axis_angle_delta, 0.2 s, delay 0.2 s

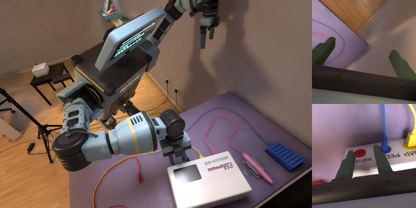R 578 -207 74, 13 -12 -98, 66 76 0, 38. L 477 328 338, 0 0 -100, 0 100 0, 110. Base. Camera 728 -449 681, -47 54 -69, 82 55 -13

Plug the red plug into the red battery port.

right position: -7.2 -6.7 -0.2; rotation: 0.00 0.02 1.00 6.5
left position: 0.0 0.0 0.0; rotation: 0.95 -0.30 -0.02 0.1
base: 0.0 0.0 0.0
